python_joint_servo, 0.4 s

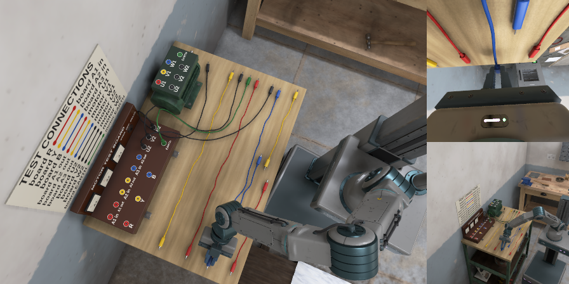R joints 21 45 -40 109 93 58 51, 507 -360 48, 65 9 -75, -15 99 -1, 11. Torso joints 497. Base. Camera 440 -411 1171, -25 -12 -96, -49 87 2
arm.servo_j([0.366, 0.780, -0.704, 1.908, 1.631, 1.017, 0.887])
arm.gripper.move(0.011)
torso.move(0.497)
base.move(0.000, 0.000, 0.000)

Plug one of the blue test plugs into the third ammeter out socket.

arm.servo_j([0.420, 0.895, -0.873, 1.517, 1.141, 1.190, 1.162])
arm.gripper.move(0.006)
